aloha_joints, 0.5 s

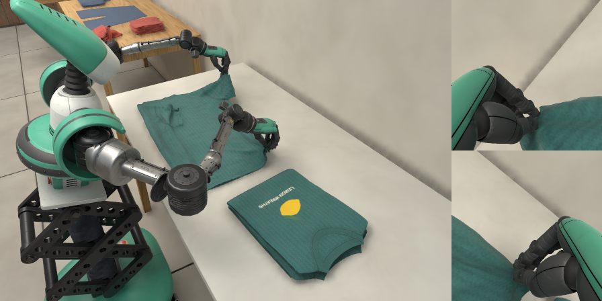R joints 95 62 -81 111 44 -61 59, 632 -227 77, 24 -1 -97, 97 -1 24, 0, tips 16 39 125, 23 51 126, 7 48 126, -13 47 121, -27 49 109. L joints 103 55 -80 88 68 -49 19, 712 243 150, 30 0 -95, -90 32 -29, 0, tips 15 -41 125, 22 -53 127, 2 -48 124, -12 -47 121, -28 -49 109. Torso joints 149. Base. Camera 62 -1044 793, 36 72 -60, 88 -47 -4
[1.801, 0.951, -1.388, 1.531, 1.184, -0.853, 0.327, 0.00, 0.015, -0.041, 0.125, 0.022, -0.053, 0.127, 0.002, -0.048, 0.124, -0.012, -0.047, 0.121, -0.028, -0.049, 0.109, 1.663, 1.082, -1.418, 1.931, 0.772, -1.063, 1.034, 0.00, 0.016, 0.039, 0.125, 0.023, 0.051, 0.126, 0.007, 0.048, 0.126, -0.013, 0.047, 0.121, -0.027, 0.049, 0.109, 0.149, 0.000, 0.000, 0.000]

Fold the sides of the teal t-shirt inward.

[1.696, 1.164, -1.346, 1.876, 0.745, -0.679, 0.675, 0.00, 0.020, -0.078, 0.105, 0.019, -0.029, 0.115, 0.004, -0.040, 0.120, -0.012, -0.047, 0.121, -0.028, -0.050, 0.109, 1.596, 1.185, -1.411, 2.096, 0.520, -1.008, 1.209, 0.00, 0.020, 0.076, 0.106, 0.018, 0.028, 0.115, 0.005, 0.037, 0.119, -0.013, 0.047, 0.121, -0.027, 0.050, 0.109, 0.149, 0.000, 0.000, 0.000]
